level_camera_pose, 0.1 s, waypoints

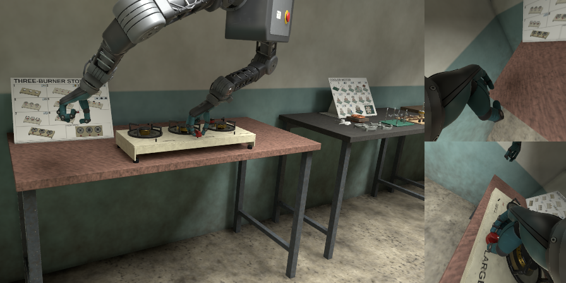R -37 391 1508, -3 100 5, -93 -1 -36, 27, tips 16 26 124, 25 67 125, 6 68 125, -10 43 55. L -453 313 1218, 0 100 1, 100 0 -4, 18, tips 17 -24 106, 17 -71 107, 6 -43 74, -10 -40 66. Base. Camera 490, 2 27 96, 100 -6 0
R491598627497600505407499464027t500500500i500500500m500500500r500500500 L387578555500600501600500496018t500500500i500500500m500500500r500500500 B500500500

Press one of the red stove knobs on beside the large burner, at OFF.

R491598627497600505407499464012t504534486i497483495m499484494r500499501 L387578555500600501600500496019t501501500m500500499
